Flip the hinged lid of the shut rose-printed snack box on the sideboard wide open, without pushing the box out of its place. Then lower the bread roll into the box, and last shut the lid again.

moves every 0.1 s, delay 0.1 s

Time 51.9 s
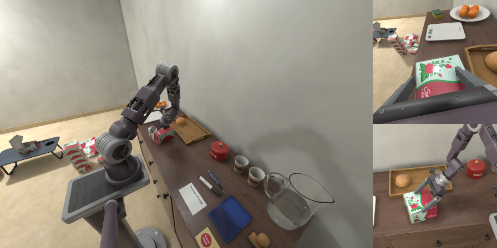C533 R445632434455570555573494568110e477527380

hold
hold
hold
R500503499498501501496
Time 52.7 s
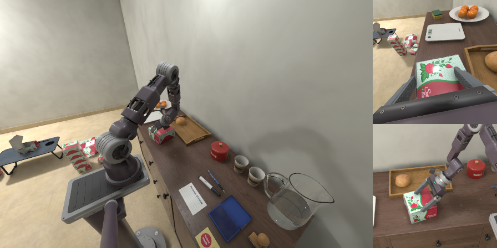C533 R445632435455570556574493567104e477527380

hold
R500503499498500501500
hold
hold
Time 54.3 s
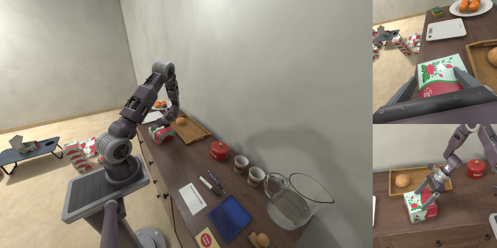C533 R445629434456574550575500566102e471523380

R501495497499504484500
R500499497495502485500
R500503498491501487500
R500505500488500488500
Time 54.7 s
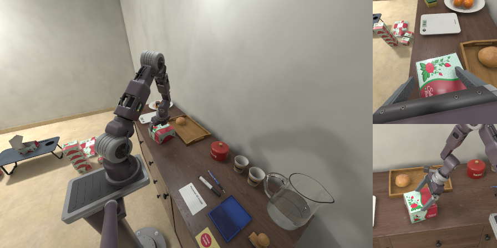C533 R446629433473584547577489563110e460516380

R501506501488500489500
R501506502492500492500
R502507502
R503506502
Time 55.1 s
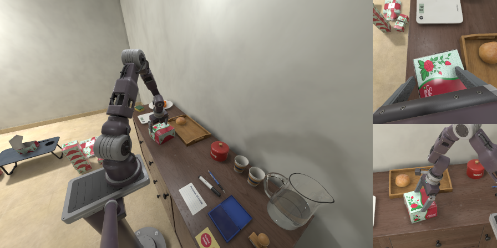C533 R446631434482591537575488565110e444516384

R503503502499500500500
hold
hold
hold
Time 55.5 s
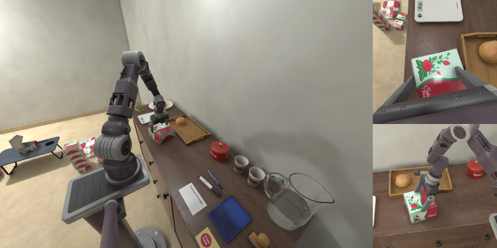C533 R447632434482591536575489565110e444517385

R500502500
R500504500
R501505501
R501505502500499500500
R501505502499498498500
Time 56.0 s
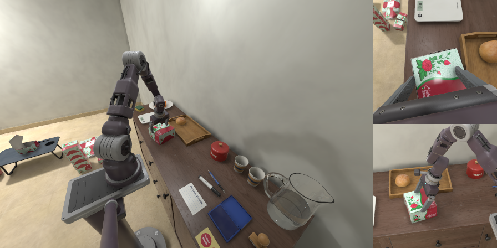C533 R447633434482591536575489565110e445518386

R501504502498499496500
R501503501497499495500
R500503502497499495500
R500503502497499495500e484503503
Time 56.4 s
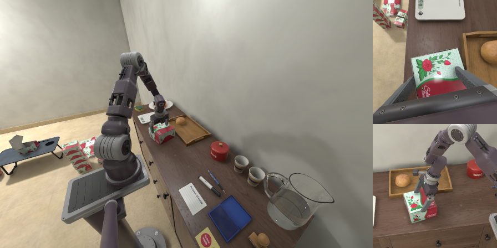C533 R447633435483593532574490567110e439519387

R500503502497500494500e485502502
R501503502497500494500
R500503502498500495500
R501503501498500495500e489502502
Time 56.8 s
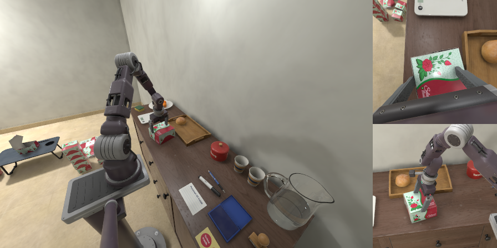C533 R447633435487596527572490568110e434519388

R501502502497500495500e493501501
R501502501497499494500e495501500
R500502502497499495500e496501500
R500502501498500495500e497500500
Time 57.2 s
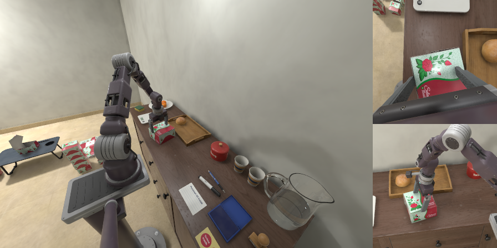C533 R447633435492597522571490569110e432519388

R500502501497500495500e497501500
R500502501497500495500e497501501
R500503501497500495500e497502501
R500503501497500495500e498502501
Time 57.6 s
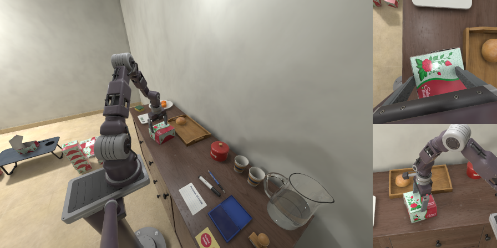C533 R447633435497599517570490570110e432519388

R500502501497500495500e497502502
R500502501497500494500e497503502
R500502501497500494500e496503502
R500502501496500494500e496504503
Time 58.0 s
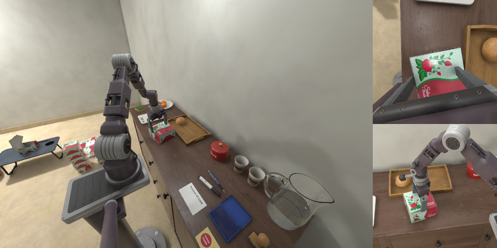C533 R446632435503599511570490571110e432520388

R500502501496499494500e496505504
R499502501496500494500e496506504
R499502501496500494500e496506504
R499502501496500494500e496507505
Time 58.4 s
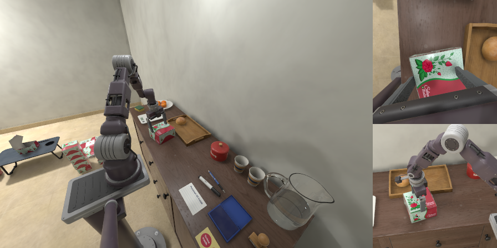C533 R446632435510599505569490572110e431521389

R500502501496500494500e496507505
R500502501498500495500e496505504
Re497503502
hold
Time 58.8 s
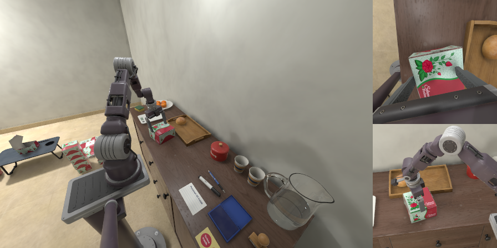C533 R446632436516599499568489573110e431523391

hold
R500503501499500498500
R500503501497500496500
R500503501496499494500e495509506
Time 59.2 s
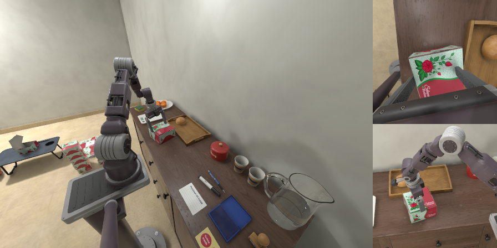C533 R446632436517599498567490573110e430524391

R500503502496499493500e497509506
R500503502496499493500e497510506
R500503502496499493500e495510506
R500503502496499493500e495511506
